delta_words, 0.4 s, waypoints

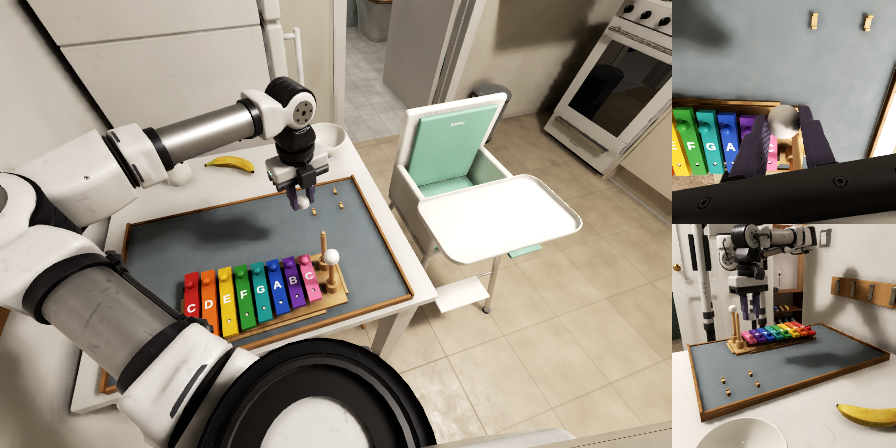R -74 467 433, -1 100 0, 84 0 54, 29. Base. Camera 646, 0 79 62, 100 0 0

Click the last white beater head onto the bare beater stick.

R right 47 up 48 near 80 tipaway 0 close 28 B500500500
